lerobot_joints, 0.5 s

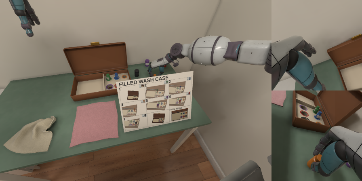R joints 104 65 -105 83 122 -38 -52, 747 -431 71, 1 3 -100, 65 76 3, 19, tips 22 37 153, 30 77 154, 6 77 155. L joints 96 27 -38 89 43 -104 34, 851 171 476, 0 0 -100, -100 0 0, 119, tips 22 14 152, 30 -130 154, 6 -130 154. Torso joints 490. Base. Head -23 48. Camera 183 -31 654, 62 -26 -74, -39 -92 0
{"right_j1.pos": 104.1, "right_j2.pos": 65.1, "right_j3.pos": -105.2, "right_j4.pos": 82.6, "right_j5.pos": 121.9, "right_j6.pos": -38.4, "right_j7.pos": -51.7, "right_grip.pos": 16, "right_thumb_x.pos": 21.6, "right_thumb_y.pos": 37.5, "right_thumb_z.pos": 152.6, "right_index_x.pos": 29.6, "right_index_y.pos": 77.1, "right_index_z.pos": 154.4, "right_middle_x.pos": 5.6, "right_middle_y.pos": 77.2, "right_middle_z.pos": 154.6, "left_j1.pos": 96.0, "left_j2.pos": 27.4, "left_j3.pos": -37.9, "left_j4.pos": 88.9, "left_j5.pos": 42.9, "left_j6.pos": -103.9, "left_j7.pos": 33.5, "left_grip.pos": 100, "left_thumb_x.pos": 21.6, "left_thumb_y.pos": 13.6, "left_thumb_z.pos": 151.9, "left_index_x.pos": 29.9, "left_index_y.pos": -129.6, "left_index_z.pos": 153.6, "left_middle_x.pos": 5.8, "left_middle_y.pos": -130.1, "left_middle_z.pos": 154.5, "t1.pos": 490.4, "forward.pos": 0.0, "left.pos": 0.0, "turn_left.pos": 0.0, "pan.pos": -23.0, "tilt.pos": 47.9}

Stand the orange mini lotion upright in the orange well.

{"right_j1.pos": 113.5, "right_j2.pos": 65.8, "right_j3.pos": -108.3, "right_j4.pos": 88.1, "right_j5.pos": 113.1, "right_j6.pos": -39.3, "right_j7.pos": -34.2, "right_grip.pos": 4, "right_thumb_x.pos": 22.5, "right_thumb_y.pos": 49.8, "right_thumb_z.pos": 149.6, "right_index_x.pos": 30.0, "right_index_y.pos": 68.1, "right_index_z.pos": 151.6, "right_middle_x.pos": 6.4, "right_middle_y.pos": 72.9, "right_middle_z.pos": 152.6, "left_j1.pos": 96.1, "left_j2.pos": 27.4, "left_j3.pos": -37.9, "left_j4.pos": 88.8, "left_j5.pos": 42.9, "left_j6.pos": -103.8, "left_j7.pos": 33.5, "left_grip.pos": 100, "left_thumb_x.pos": 21.6, "left_thumb_y.pos": 13.6, "left_thumb_z.pos": 151.9, "left_index_x.pos": 29.9, "left_index_y.pos": -129.6, "left_index_z.pos": 153.6, "left_middle_x.pos": 5.8, "left_middle_y.pos": -130.1, "left_middle_z.pos": 154.5, "t1.pos": 490.0, "forward.pos": 0.0, "left.pos": 0.0, "turn_left.pos": 0.0, "pan.pos": -23.0, "tilt.pos": 47.9}
